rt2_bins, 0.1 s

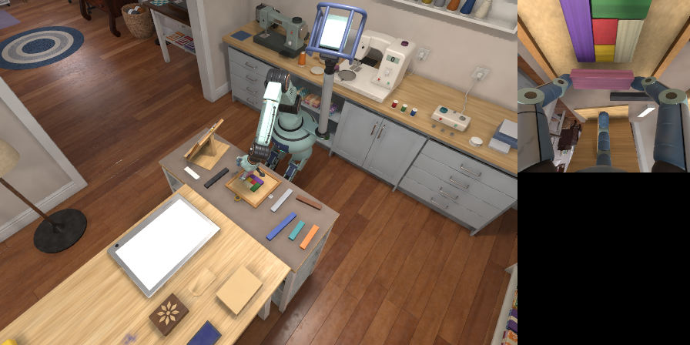R 454 70 935, 1 -45 -90, 87 -44 23, 82, tips 0 -57 147, 44 27 147, -34 20 146. Base. Camera 1125 758 2126, -47 -41 -79, -66 76 0

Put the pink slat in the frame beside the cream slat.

0 128 128 128 128 128 128 135 128 128 128 128 128 128 128 128 128 128 123 128
